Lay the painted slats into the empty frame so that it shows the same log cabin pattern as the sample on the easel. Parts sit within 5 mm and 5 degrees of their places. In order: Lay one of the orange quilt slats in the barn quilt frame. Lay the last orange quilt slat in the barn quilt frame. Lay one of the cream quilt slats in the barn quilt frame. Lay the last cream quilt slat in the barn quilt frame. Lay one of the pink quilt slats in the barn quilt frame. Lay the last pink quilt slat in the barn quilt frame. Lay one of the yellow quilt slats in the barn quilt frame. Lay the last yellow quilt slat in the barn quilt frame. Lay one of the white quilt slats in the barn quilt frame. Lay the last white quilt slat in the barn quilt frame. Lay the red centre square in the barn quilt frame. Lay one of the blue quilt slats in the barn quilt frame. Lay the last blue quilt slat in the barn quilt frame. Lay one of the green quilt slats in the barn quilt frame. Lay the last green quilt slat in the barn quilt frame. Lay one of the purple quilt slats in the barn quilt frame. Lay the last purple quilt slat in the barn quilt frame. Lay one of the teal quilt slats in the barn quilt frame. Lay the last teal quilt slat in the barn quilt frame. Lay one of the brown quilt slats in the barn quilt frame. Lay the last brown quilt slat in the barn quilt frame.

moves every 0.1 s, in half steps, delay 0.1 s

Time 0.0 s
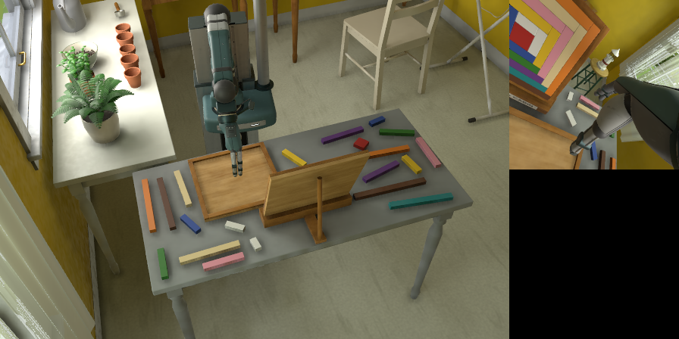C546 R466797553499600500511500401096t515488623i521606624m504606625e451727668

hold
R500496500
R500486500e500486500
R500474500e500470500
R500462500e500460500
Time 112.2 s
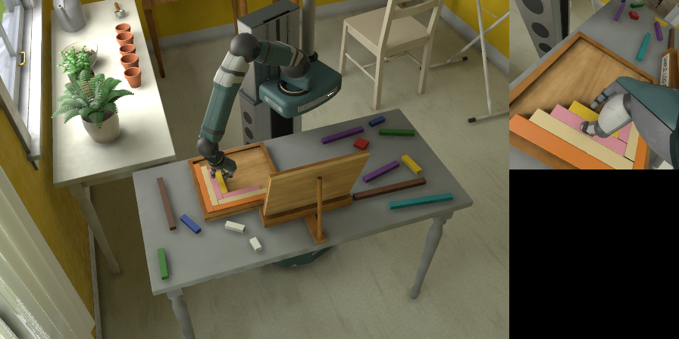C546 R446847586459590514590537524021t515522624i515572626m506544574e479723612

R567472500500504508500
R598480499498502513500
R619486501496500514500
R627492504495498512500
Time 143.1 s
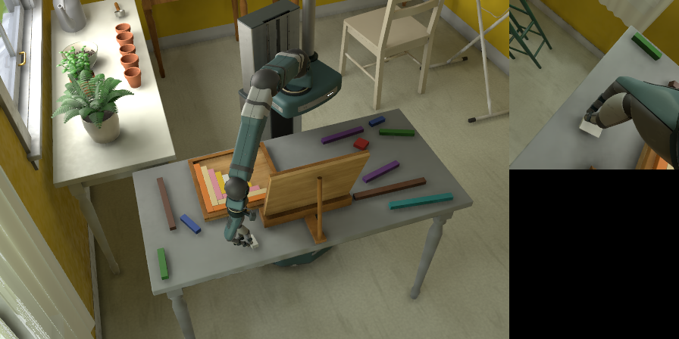C546 R473852507554584506421553470000t515540624i517551626m506544571e493748587

R516506488517488495500t500504499m500500497
R515504492514492495500t500505499
Ri500495499
R501500499501498499500
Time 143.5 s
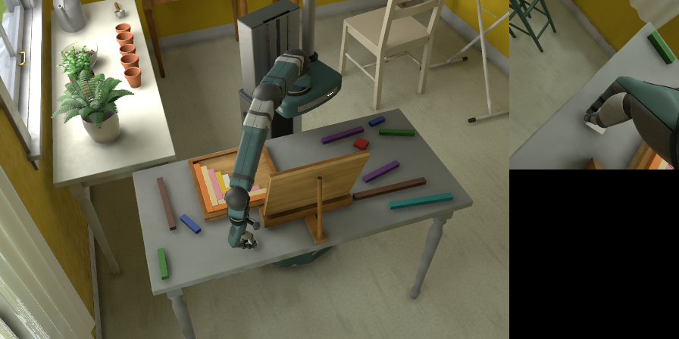C546 R476853505555581518424558470000t515540625i517551626m506544569e494755584

Ri500496498
Rt500504499i500499500m500500501
Rt500503499i500501500m500500502
Rt500503499i500502501m500500504
Rt500504499i501500500
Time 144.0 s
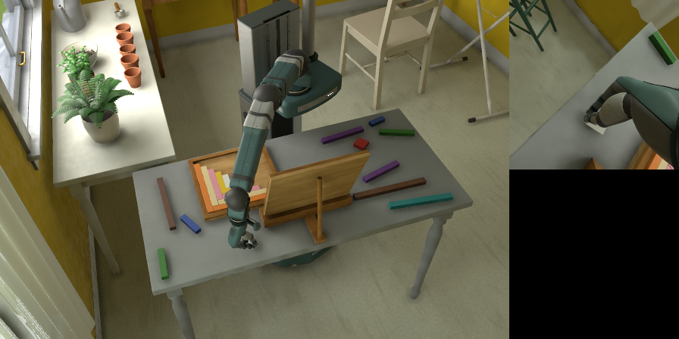C546 R475853505555581519425558470000t515539625i517550625m506544570e494756584

hold
Rt500506498i500498499
Rt501505498
Rt500503499i499500500
Rt500502499i500502500
Rt500503499i500501500m500500501
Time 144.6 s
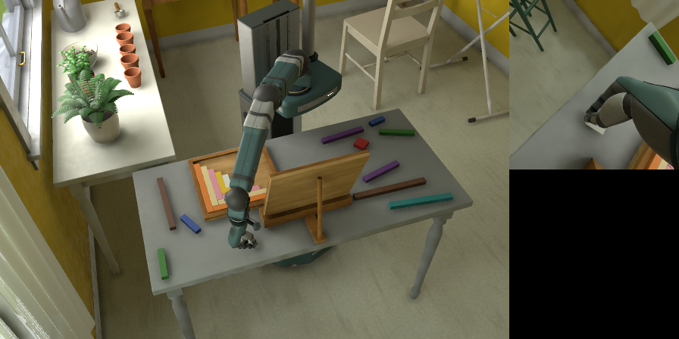C546 R475853505555581519425558470000t514539625i517550625m506544573e494756584

Rt501506498i501497499m500500499
Rt501504499i501500500
Ri500501500m500500499
Rm500500501
Rt500503499
Ri500502500
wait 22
Rt500503499
hold
hold
hold
hold
hold
hold
R505506503500512500500
R508514506500522500500
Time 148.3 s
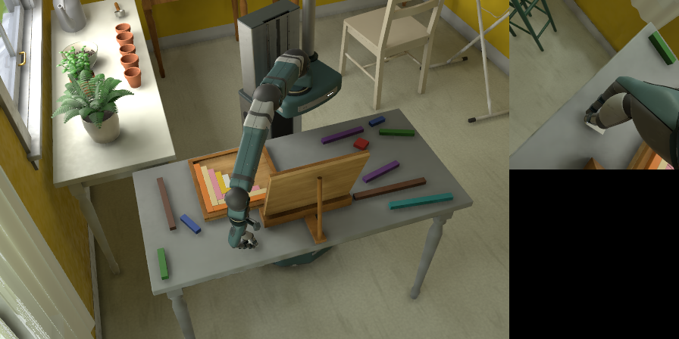C546 R476853505556581518424558471000t514538625i518550625m506544573e494756584

R507520507500518500500
R504522504500512500500
R501518501
R501510501
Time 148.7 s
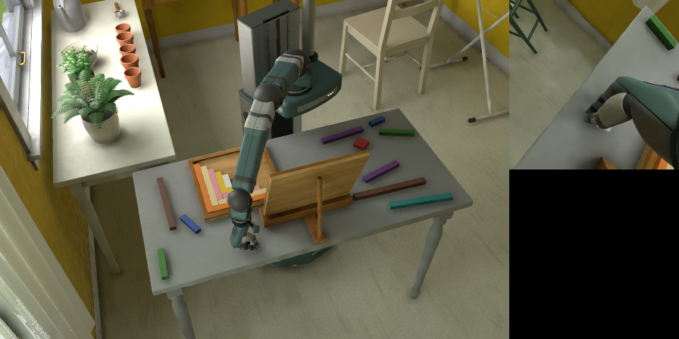C546 R477857506558581511421559481000t514538625i518550625m506544573e494756584

R498504507
R495502512500496500500
R492500521500492500500
R490500528500488500500
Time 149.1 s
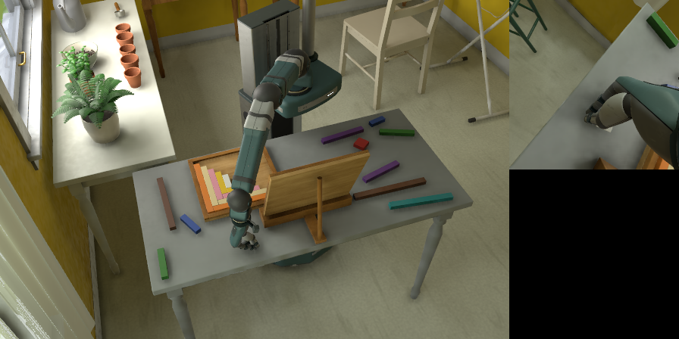C546 R476858509557581512422559478000t514538625i518550625m506544573e493754585

R487498533500484500500
R484498536500482500500
R484500536500482500500
R484500536500482500500
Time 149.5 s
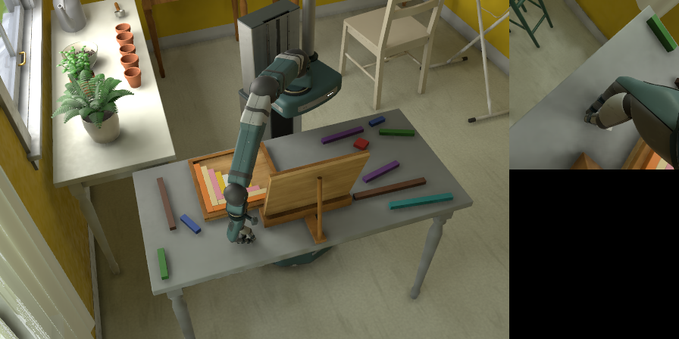C546 R473858517555581520425558468000t514538625i518550625m506544573e491749587

R481500533500482500500
R481500533501482501500t500505498i500500499m500500499
R480500531500482500500t501506498
R481498530500484500500i500499499
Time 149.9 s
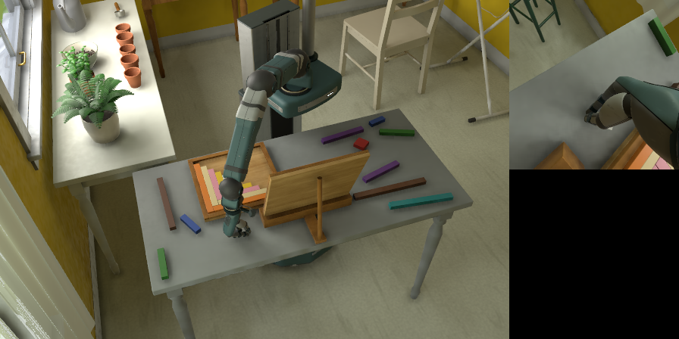C546 R468858524551582527430558458000t514539624i518549625m506544572e489745590

R489500518500490500500t501507498i500498499m500500498
R497498503t501508498
R503492497501498499500i500498499m500500498
R504482496
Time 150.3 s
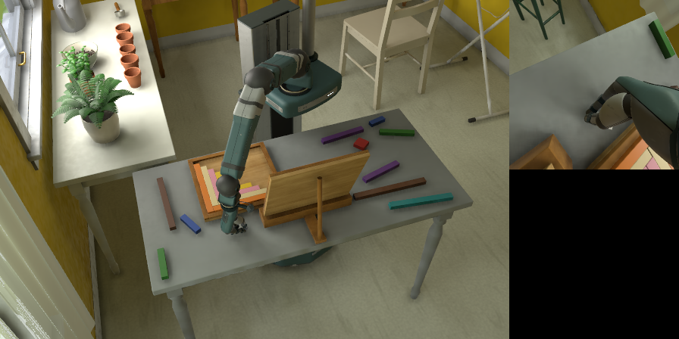C546 R467857526550582530432558455000t514539624i517549625m506544570e488744591

R503468497t501507499i500499500
R500464500t501506499m500500501
R500476500500500500500
Rt502508498i501495498
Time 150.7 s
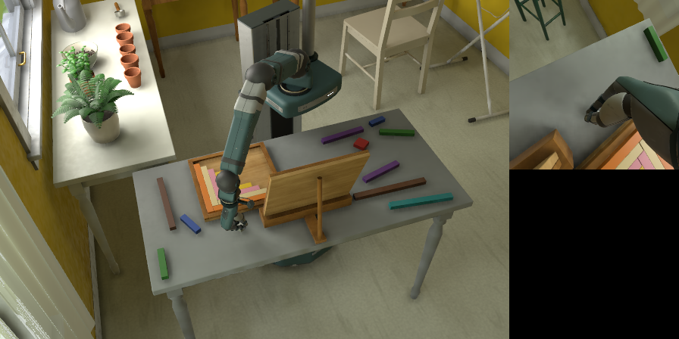C546 R467851526549582530432558455000t514540625i517551626m506544570e489741592

Rt501507498i500495498m500500499
Rt501506498i500496498
Rm500500498
Ri501496499
Rt501504499
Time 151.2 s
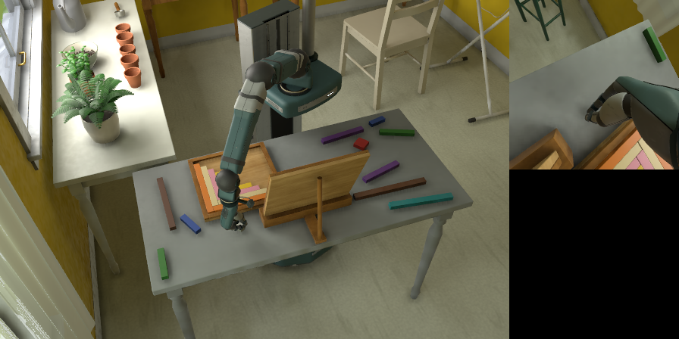C546 R467851526550582530432558455000t514542624i516552625m506544569e489740592

R500500503m500500499
hold
Rt501504498
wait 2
R500488500
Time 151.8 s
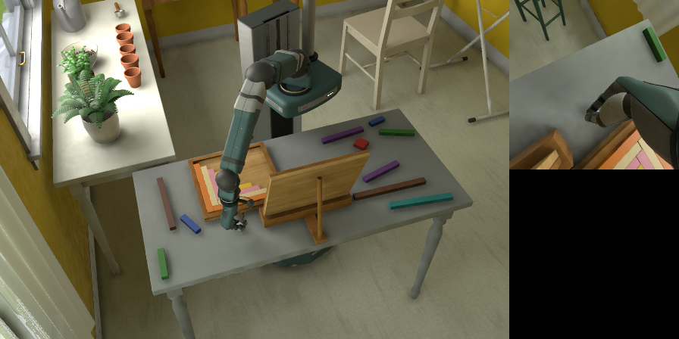C546 R467851526550582530432558455000t514541624i517552626m506544568e489740592

R500476500
R500468500t501504499i501497499
R500468500
R500480500
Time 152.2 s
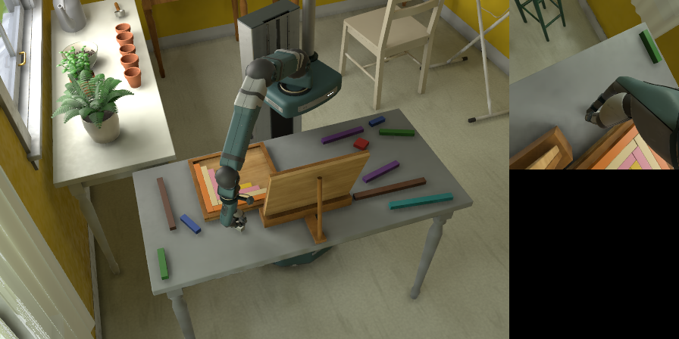C546 R467847526549582530432558455000t514541624i517552626m506544568e490737593

hold
hold
hold
R499494523499510501500t501501499i500499499
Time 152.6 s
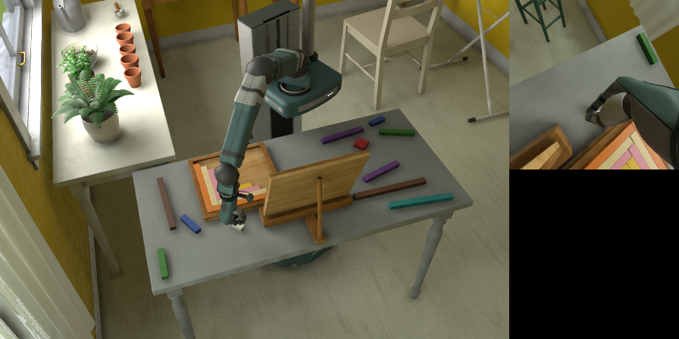C546 R467844526550582530432558455000t514541624i518552626m506544568e490736594

R501486550497522500500t501492500i499508501m500500503
R508474584496528501500t500482500i498519501m500500505
R518466607491526502500t500479500i498516500m500500506
R533460615484496509500t500485500i499515499m500500502
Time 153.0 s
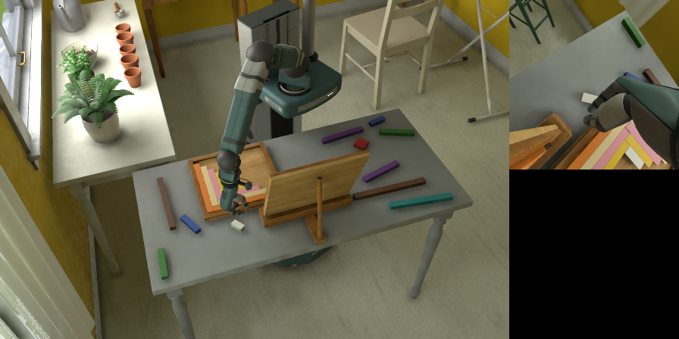C546 R469839542553583517424555466012t514527624i516566627m506544573e492720605

R545460610482464516500i499508499m500500502
R542468589483460517500
R533478561486470515500m500500501
R518488532494484508500t500501500i499500500
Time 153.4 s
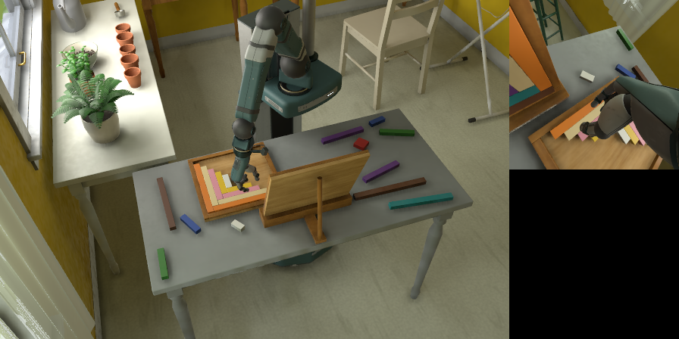C546 R476833561540590516429541443023t515520624i515574626m506543574e499706619

R506496510499494501500i500499500
hold
hold
R500500500500500500500 B499500499
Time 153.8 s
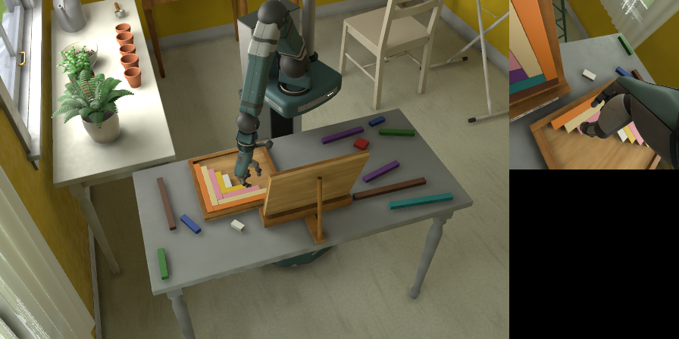C546 R478832563537592516431538439022t515521624i515573626m506544575e501703624

B491500491
B477500477
B463501462
R496498504 B452502451
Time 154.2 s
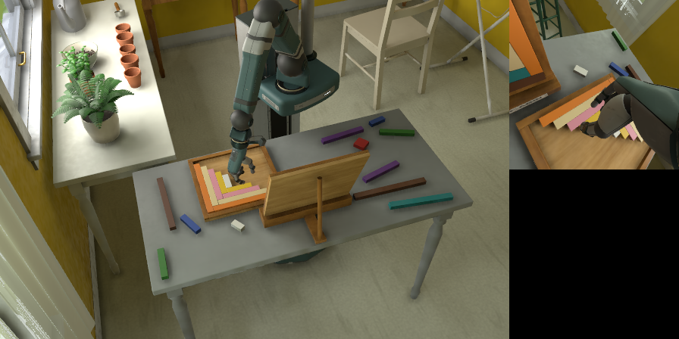C546 R465832573537592514427538443022t515521624i515573626m506544575e493703632

B447503447
B447503448
B453502454
B463501465
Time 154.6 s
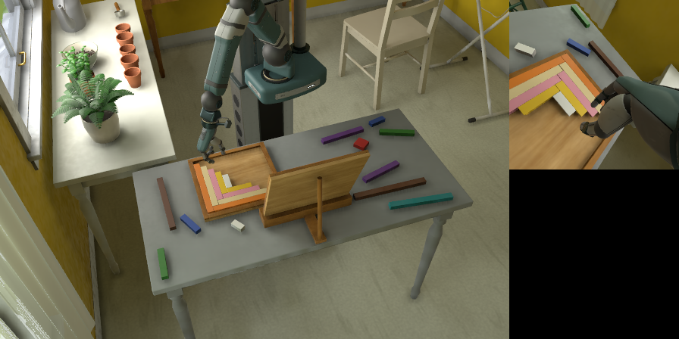C546 R440832598539592508420538455022t515521624i515573626m506544575e478703649

B478501478
hold
R503502495
hold
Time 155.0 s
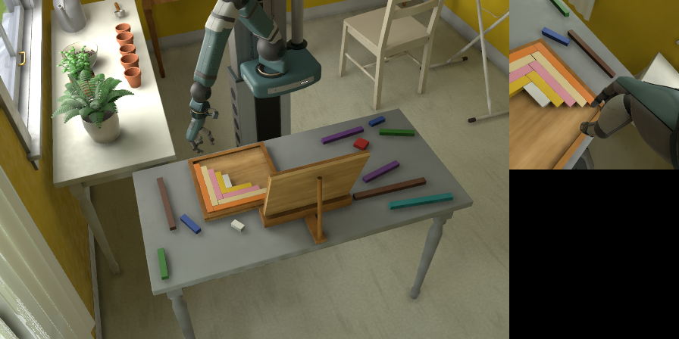C546 R432832608539592506417538459022t515521624i515573626m506544575e470703660

hold
hold
R500500500
hold
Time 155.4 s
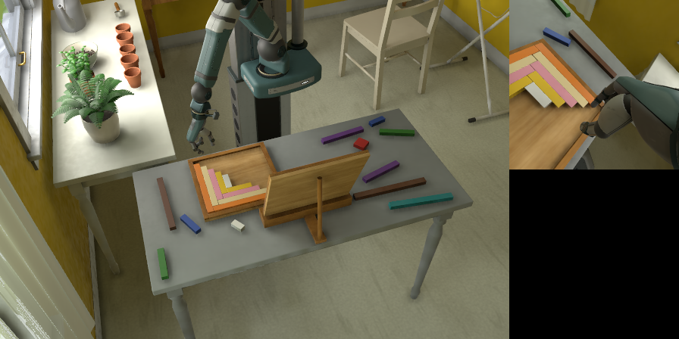C546 R432832608539592506417538459022t515521624i515573626m506544575e470703660

hold
R508504479499494501500
R520508453497488503500
R531514421494482505500
